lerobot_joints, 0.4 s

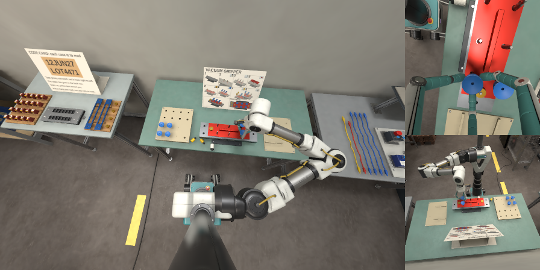R joints 98 68 -74 137 103 -102 95, 431 -259 147, 2 -1 -100, 92 -40 2, 31, tips 0 -22 198, 19 11 199, -18 11 198. Torso joints 295. Base. Camera 103 -9 954, 36 1 -93, 1 -100 -1
{"j1.pos": 97.5, "j2.pos": 67.6, "j3.pos": -74.4, "j4.pos": 137.2, "j5.pos": 103.0, "j6.pos": -102.1, "j7.pos": 94.6, "grip.pos": 18, "thumb_x.pos": 0.0, "thumb_y.pos": -21.9, "thumb_z.pos": 198.3, "index_x.pos": 19.4, "index_y.pos": 10.8, "index_z.pos": 199.2, "middle_x.pos": -18.2, "middle_y.pos": 10.6, "middle_z.pos": 198.4, "t1.pos": 295.2, "forward.pos": 0.0, "left.pos": 0.0, "turn_left.pos": 0.0}

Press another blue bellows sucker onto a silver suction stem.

{"j1.pos": 97.7, "j2.pos": 67.5, "j3.pos": -74.3, "j4.pos": 137.0, "j5.pos": 103.3, "j6.pos": -102.3, "j7.pos": 94.6, "grip.pos": 22, "thumb_x.pos": 0.0, "thumb_y.pos": -25.7, "thumb_z.pos": 197.2, "index_x.pos": 22.7, "index_y.pos": 12.8, "index_z.pos": 198.0, "middle_x.pos": -21.6, "middle_y.pos": 12.4, "middle_z.pos": 197.4, "t1.pos": 295.3, "forward.pos": -0.1, "left.pos": 0.0, "turn_left.pos": 0.0}
